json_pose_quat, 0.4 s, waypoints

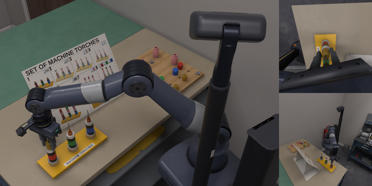R 367 522 128, 0 1 -100, 88 47 0, 30. Base. Camera -514 693 1147, 62 -40 -67, -54 -84 0
{"arm": {"position": [0.367, 0.522, 0.128], "rotation": [0.002, -0.512, -0.859, -0.003], "gripper": 0.030}, "base": [0.000, 0.000, 0.000]}

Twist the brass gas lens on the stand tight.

{"arm": {"position": [0.367, 0.522, 0.129], "rotation": [0.000, -0.058, -0.998, -0.001]}}
